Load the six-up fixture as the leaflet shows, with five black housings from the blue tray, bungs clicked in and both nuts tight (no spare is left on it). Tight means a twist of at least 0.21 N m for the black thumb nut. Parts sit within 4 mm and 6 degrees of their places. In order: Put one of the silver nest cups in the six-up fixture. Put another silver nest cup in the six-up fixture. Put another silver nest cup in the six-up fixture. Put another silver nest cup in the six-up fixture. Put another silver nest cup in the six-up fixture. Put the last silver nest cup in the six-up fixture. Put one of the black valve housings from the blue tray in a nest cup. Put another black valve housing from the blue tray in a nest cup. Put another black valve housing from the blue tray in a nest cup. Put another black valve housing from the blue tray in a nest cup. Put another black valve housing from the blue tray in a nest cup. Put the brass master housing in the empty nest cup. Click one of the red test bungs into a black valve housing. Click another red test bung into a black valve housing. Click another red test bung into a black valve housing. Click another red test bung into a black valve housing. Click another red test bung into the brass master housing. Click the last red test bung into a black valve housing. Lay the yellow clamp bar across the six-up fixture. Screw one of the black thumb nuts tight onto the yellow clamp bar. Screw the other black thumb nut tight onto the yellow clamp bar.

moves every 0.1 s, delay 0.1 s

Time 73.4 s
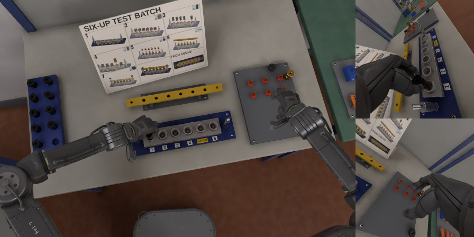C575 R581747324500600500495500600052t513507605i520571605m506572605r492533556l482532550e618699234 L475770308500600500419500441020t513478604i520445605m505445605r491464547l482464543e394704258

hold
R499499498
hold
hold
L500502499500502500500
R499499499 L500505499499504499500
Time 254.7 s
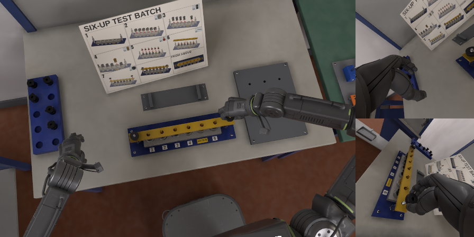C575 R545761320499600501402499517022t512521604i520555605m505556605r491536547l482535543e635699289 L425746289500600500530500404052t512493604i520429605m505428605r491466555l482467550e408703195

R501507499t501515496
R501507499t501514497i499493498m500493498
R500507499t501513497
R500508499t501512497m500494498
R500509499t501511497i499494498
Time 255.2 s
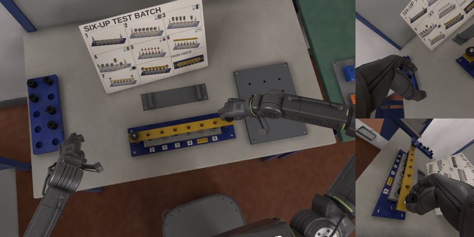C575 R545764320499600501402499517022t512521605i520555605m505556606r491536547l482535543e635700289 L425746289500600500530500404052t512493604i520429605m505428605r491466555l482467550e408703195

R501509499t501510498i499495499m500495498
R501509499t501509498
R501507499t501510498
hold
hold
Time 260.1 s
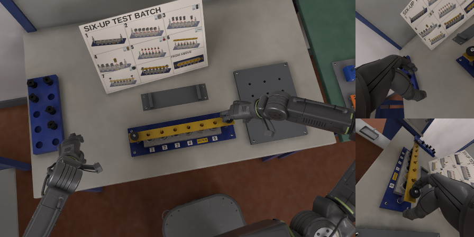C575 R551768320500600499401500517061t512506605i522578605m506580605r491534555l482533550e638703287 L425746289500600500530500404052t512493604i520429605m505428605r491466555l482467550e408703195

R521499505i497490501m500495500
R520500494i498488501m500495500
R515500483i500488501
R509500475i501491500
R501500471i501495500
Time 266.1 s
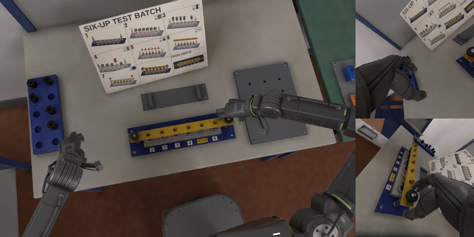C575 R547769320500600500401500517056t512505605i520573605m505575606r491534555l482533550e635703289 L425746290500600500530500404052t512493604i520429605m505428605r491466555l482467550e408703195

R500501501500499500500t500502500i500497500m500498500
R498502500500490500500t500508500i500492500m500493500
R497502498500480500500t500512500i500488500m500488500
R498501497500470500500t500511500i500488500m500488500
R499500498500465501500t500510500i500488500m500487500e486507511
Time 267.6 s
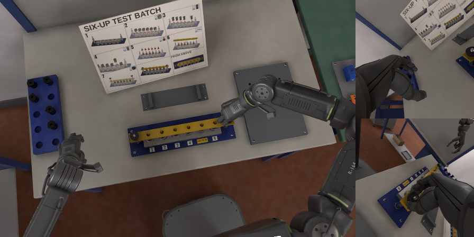C575 R546769320499600500409499458020t515525603i520556605m505558605r491534552l483533547e628707295 L425746289500600500530500404052t512493604i520429605m505428605r491466555l482467550e408703195

R503499499500523500500r500500498l500500498e512492491
R503499499500527500500
R502499499500528500500m499485494r500501498l500501498
R502499500500529500500
R502499500500529500500t506520492r500501498
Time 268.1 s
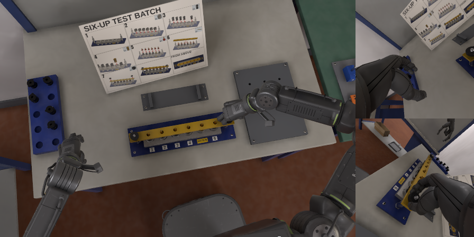C575 R546769319500600500401500484020t510526603i520555605m506560605r492534549l482533544e632705292 L425746289500600500530500404052t512493604i520429605m505428605r491466555l482467550e408703195

R502499500501529500500
R502499501501529500500t510520492m498482493r500501499l500501499
R502499501501530501500
R502499501500530501500t513520493i498490497r500501499
R503499501500530501500
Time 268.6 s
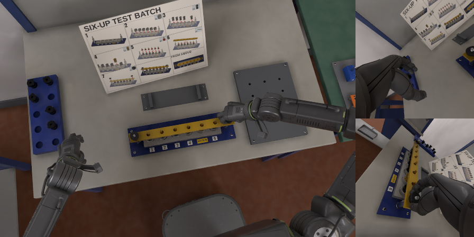C575 R546769318500600500402500521019t506526602i520554605m507561606r492536547l482535543e635702289 L425746289500600500530500404052t512493604i520429605m505428605r491466555l482467550e408703195

R503499501500530501500t515521492
R503499502500531500500e499502501
R503499502501531500500t518521492i498492497m497480492
R503499502501530500500
R504499503501523500500t504518493i498491497m498483494
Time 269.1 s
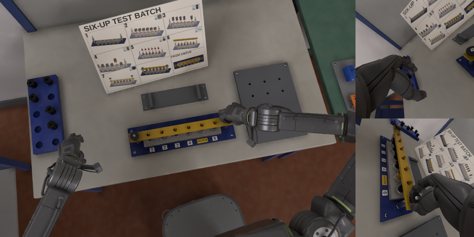C575 R545769317500600500419500559014t516530602i520551604m507562606r492536547l482535543e635704289 L424746289500600500530500404052t512493604i520429605m505428605r491466555l482467550e408703195

R506499504t496508496
Rt494503499
Rt495507497i498491497m497480494
Rt495508497
hold
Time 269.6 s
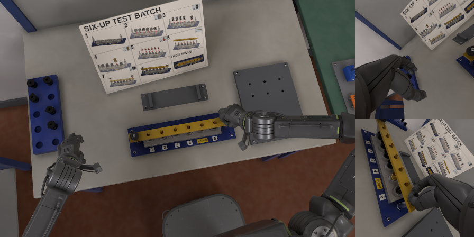C575 R544769317500600500428500570001t521540599i519548604m508560606r492536547l482535543e634704290 L424746289500600500530500404052t512493604i520429605m505428605r491466555l482467550e408703195

Rt496507497
R505500502500501500500t494500500i500497499m497487495r500499501l500500501
R501500500500500500500t493485504i501509501m498497497r500499503l501498504
Rt492475505i501516501m498505498r500498507l501497505
R502500500500498500500t492474505i501517501m499507499r500499505l500499504
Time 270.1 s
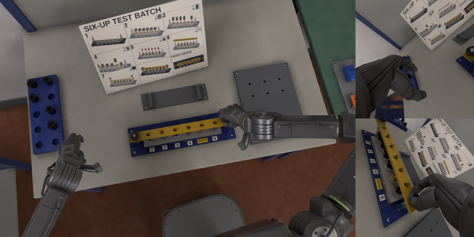C575 R544769317500600500428500569008t519534601i519551604m508560606r492535549l482534545e634704290 L425746289500600500530500404052t512493604i520429605m505428605r491466555l482467550e408703195

R504500503500487500500t494478502i501514501m498506500l500500502
R505500505500473500500t498492501i500505501m498503500r500500502l500500501
R504499505500462500500t500499500i500501500m499500500l500500501e503486497
R503498504500457501500r500500502l500500501e499488500
R502498503501454501500l500500501
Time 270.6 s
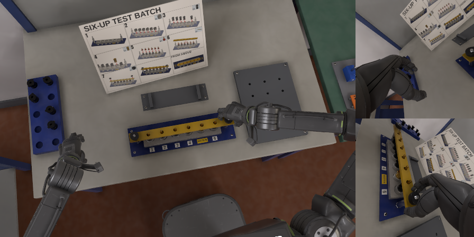C575 R546770319501600499409502541041t512512605i520566605m505566605r492534554l482533548e634701290 L425746289500600500530500404052t512493604i520429605m505428605r491466555l482467550e408703195

R501498503501453501500t500501500l500500501
R500498501501452502500l500500501
R499498499500454502500 L501499499
R498498498500466502500
R498498498500479502500
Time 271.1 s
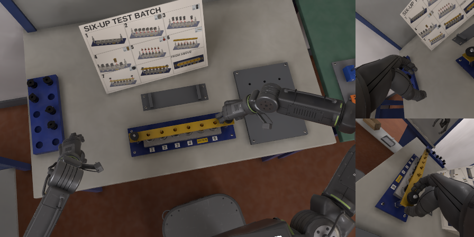C575 R546769320501600500401501486040t512513605i520565605m506566605r492534555l482533549e631703292 L425746289500600500530500404052t512493604i520429605m505428605r491466555l482467550e408703195

hold
hold
hold
hold
R503500499499501500500t500503500i500497500m500497500
R505500499499501499500t500508500i500492500m500492500
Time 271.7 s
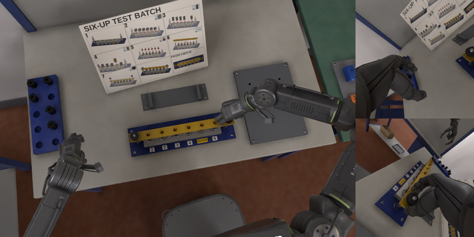C575 R545769320499600500403500474040t512513605i520565605m506566605r492534555l482533550e629705294 L425746289500600500530500404052t512493604i520429605m505428605r491466555l482467550e408703195

Rt500512500i500488500m500488500
Rt500512500i500488500m500488500
Rt500501499i500500499m500499499
Rt501508497i499497498m499495497r500500499l501500499
R504500500t502519493i498492497m499491495r500500497l501500498
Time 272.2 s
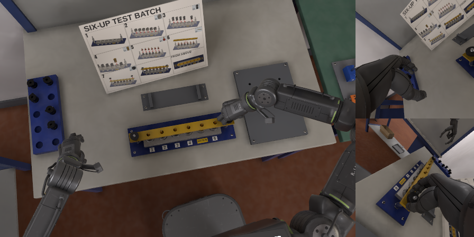C575 R546769320500600500403500475025t513521605i520558605m506560606r492534555l482533550e630705293 L425746289500600500530500404052t512493604i520429605m505428605r491466555l482467550e408703195

R504499500500501500500t503524491i498488497m499487495
R503499500500508500500t502521492m500486495l500500498
R503499499500516500500t501521492i498484496m500483494r500500498l500500498e506492495
R503499499500523500500r500500498
R503499499501526500500r500500498l501501498
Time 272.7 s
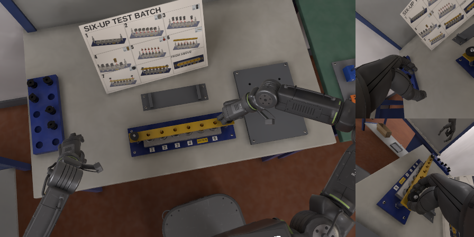C575 R546769319501600499401500484021t512526603i520557605m505560605r492534552l482533546e631703292 L425746289500600500530500404052t512493604i520429605m505428605r491466555l482467550e408703195

R503499499501527500500t504521492r500500498
R503499500501528500500
R503499500500528501500t507521492i498487496m499482493r500500498l500500498
R503499501500528501500
R503499501500529501500t511521492m498481493r500501498
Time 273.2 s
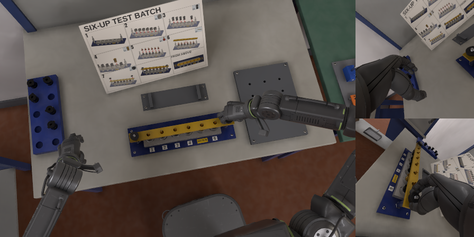C575 R546769319501600499401501516019t507526603i521555605m506561606r492534549l483534545e634701290 L425746289500600500530500404052t512493604i520429605m505428605r491466555l482467550e408703195

R503499501501529500500
R504499501501529500500
R504499502501529500500t514521492i497491497m498479492r499501499l500501500
R504499502501530500500
R504499503501529500500t517521492m497480492
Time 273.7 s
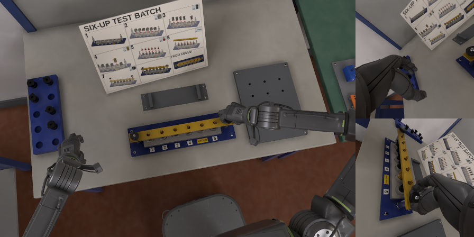C575 R545769318500600499413501550018t505527602i521552605m508562606r492535548l482534543e635701289 L425746289500600500530500404052t512493604i520429605m505428605r491466555l482467550e408703195

R505499503501522500500
R506499505501514500500t501517492i498493497m496482493r500501500
Rt496508496
hold
hold
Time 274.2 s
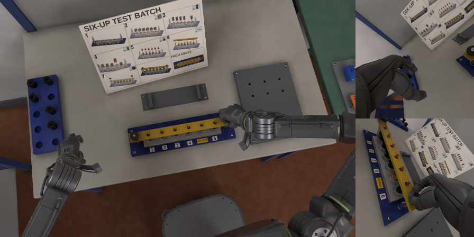C575 R544769317500600499428501569003t520540599i519549604m508561606r491536547l482535543e634703290 L424746289500600500530500404052t512493604i520429605m505428605r491466555l482467550e408703195

hold
R505499502500501500500t497505498i499496498m497487496e496495502
R502500500t499502499i500499499m499495499
R501500499500500500500t500499500i500501500m500501500
R502500500500498499500i500502500m500501500
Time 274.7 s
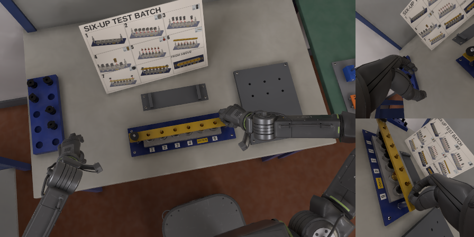C575 R544769317500600499428500569004t520540599i520550603m509563606r491536547l482535543e633702290 L425746289500600500529500404052t512493604i520429605m505428605r491466555l482467550e408703195

R504500506500488499500t500498500i500502500m500502500
R506499512500476499500t499497501i500502500m500501500
R506499513500466500500t498489503i500507501m499504500r500499501l500500501
R505499511501460501500t493477505i500513501m499508499r500500503l500499503
R504499510501458502500t489471505i499516501m497506499r500498505
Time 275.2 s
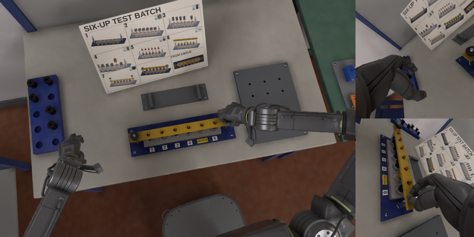C575 R545769319502600498410503543017t523533600i521557604m509568606r492535549l482535544e633699290 L425746289500600500530500404052t512493604i520429605m505428605r491466555l482467550e408703195

R503499508501459502500t488470503i499514500m497502499r500499503l501498503
R500498503500469502500t492486501i499506501m498498500r500498503l501499503
R499497499500481502500t498500500i500499500m498498500r500499503l501499502
Rt501507500i500496500m499497500
Rt502506500m500497500l500500502
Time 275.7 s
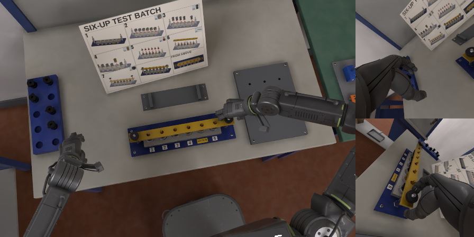C575 R546769321501600499400501507047t511509604i520568605m505569605r492533554l483533548e632700291 L425746289500600500530500404052t512493604i520429605m505428605r491466555l482467550e408703195

Ri500498500m500497500r500500501
Rr500500501
hold
Rt500502500i500498500m500498500
R501499499501500500500t500507500i500493500m500492500
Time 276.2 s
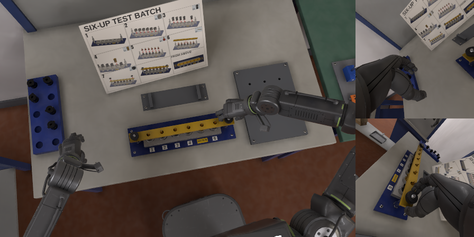C575 R546769321500600499400500505040t513513604i520565605m505566605r492533555l482533550e632701291 L425746289500600500530500404052t512493604i520429605m505428605r491466555l482467550e408703195

R502499499t500511500i500489500m500488500
Rt500511500i500489500m500488500
Rt500510500i500502500m500495500
R503500499t500502499i499498499m500498498
Rt501511497i499493498m500495497r500501498l500500498
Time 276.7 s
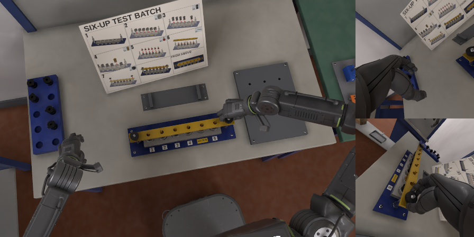C575 R546769321500600500400500505024t513522605i520561606m505557606r492533555l482533550e632700291 L425746289500600500530500404052t512493604i520429605m505428605r491466555l482467550e408703195

R503500499t502518493i499486497m500489495r500500497
R503500499500502500500l501500498
R503500498500508500500t501519493i498484496m499486495r500500498l501501498
R503500497500516500500r500500498
R503499497500522500500t501518494r500500498l500500498
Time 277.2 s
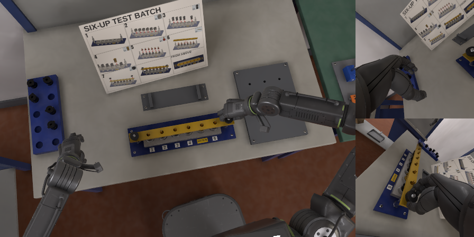C575 R546769321500600500401500512021t512525603i520560605m505556605r492534552l483533547e633700290 L425746289500600500530500404052t512493604i520429605m505428605r491466555l482467550e408703195

R503499497500526501500m500488496r500500498l500500498e506498495
R503499498500527501500t504518494r500500498
R503500498501527501500
R503500498501527500500t507517494m500487495r500501498l500501498
R503499498500528500500
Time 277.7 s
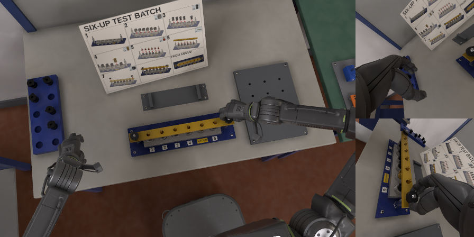C575 R546769320500600500409500542019t507526603i521559605m505557606r492534549l482533545e635700289 L425746289500600500530500404052t512493604i520429605m505428605r491466555l482467550e408703195

R503499499500528500500t510517494m500486494
R503499499500527500500
R503499499501520500500t514517494r499501499l500501499
R503499499501513500500
Rt516517494m498485494
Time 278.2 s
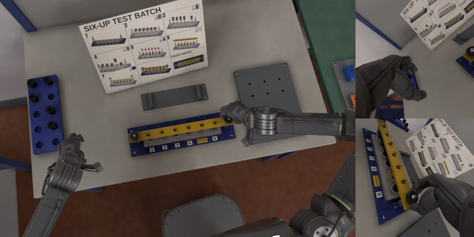C575 R546769320500600500427500568018t505527602i521557605m506558605r492535548l482535543e634702290 L425746289500600500530500404052t512493604i520429605m505428605r491466555l482467550e408703195

hold
R504499499500502500500t518517494r500501499
hold
R503499499t512514496i497490497m499489496r500501500
R502500499500501500500t505504499i499497499m500496499r500500501
R501500499t500499500i500501500m500501500
R500500499t500498500i500501500m500501500r500499500
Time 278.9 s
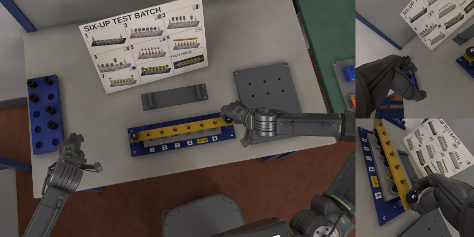C575 R546769320500600500428500570019t504527602i522558605m506558606r491536547l482535542e634703290 L425746289500600500530500404052t512493604i520429605m505428605r491466555l482467550e408703195

R500499499t501498500i500502500m500502500
R500494500t501497500i500502500m500502500
R501488500t502493501i499505500m500505500r500500501l500500501
R501477499t505486501i499511500m500510499l501498502
R503468498t506482502i499515500m500514499r500499505l500499503
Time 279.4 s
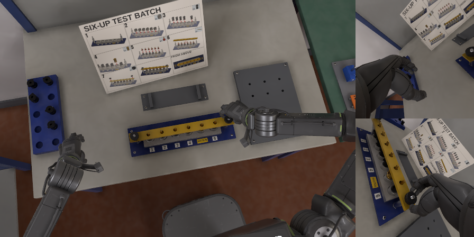C575 R546767320500600500429500570029t505521603i522563605m506563606r491535548l482535543e634702290 L425746289500600500530500404052t512493604i520429605m505428605r491466555l482467550e408703195

R509459497t505480501i499517500m500516499r500499504l501498505
R516453495t504485501i499511500e519484481
R526450493m500506500r500500502l500500503e525487473
R534451491r500500502l500500501e529494467
R537456490500499500500l500500502e529500465
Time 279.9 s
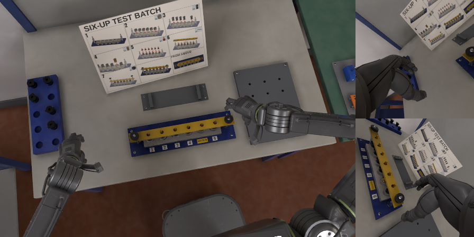C575 R551751319500600501429499571070t512498605i520581605m506580605r492534553l482533548e639697284 L425746289500600500530500404052t512493604i520429605m505428605r491466555l482467550e408703195

R536463490r500500502
R530471491
R523478493
R515486496r500500501
hold
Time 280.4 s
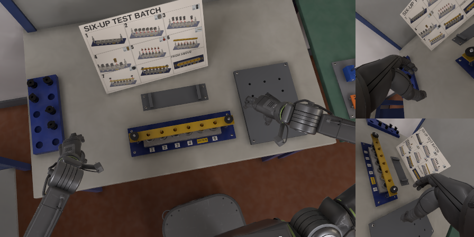C575 R563738316499600501429499570070t512498605i520581605m506580605r492534555l482533550e649698272 L425746289500600500530500404052t512493604i520429605m505428605r491466555l482467550e408703195

R504496498
hold
hold
hold
hold
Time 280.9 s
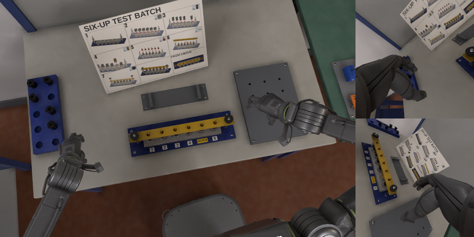C575 R564737315500600501429499570070t512498605i520581605m506580605r492534555l482533550e651699270 L425746289500600500530500404052t512493604i520429605m505428605r491466555l482467550e408703195

hold
hold
hold
hold
hold
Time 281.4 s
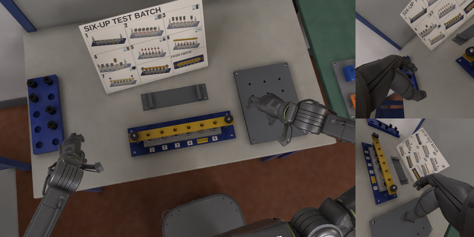C575 R564737315500600501429499570070t512498605i520581605m506580605r492534555l482533550e651699270 L425746289500600500530500404052t512493604i520429605m505428605r491466555l482467550e408703195

done
